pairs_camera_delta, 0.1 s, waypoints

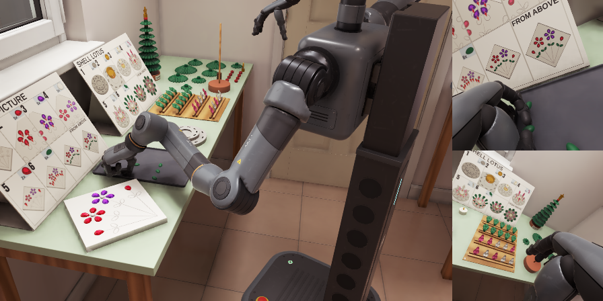R 161 -427 1453, -3 87 50, -83 -30 47, 96, tips 17 -13 122, 29 106 123, 6 107 125, -18 107 121. L -333 73 1233, -7 78 62, 99 -2 14, 0, tips 18 -34 106, 25 -57 108, 6 -44 70, -13 -40 63. Camera 1455, 3 -86 -50

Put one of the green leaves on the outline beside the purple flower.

R: position x=-2 y=+0 z=+1 rotation rx=+0.4 ry=+0.0 rz=-0.2 thumb thumb_x=+0 thumb_y=+0 thumb_z=+0 | L: position x=+5 y=+9 z=+8 rotation rx=-0.2 ry=+1.1 rz=-0.3 thumb thumb_x=+0 thumb_y=-1 thumb_z=+1 index index_x=+0 index_y=+3 index_z=+0 middle middle_x=+0 middle_y=+0 middle_z=+1 ring ring_x=+0 ring_y=+0 ring_z=+1
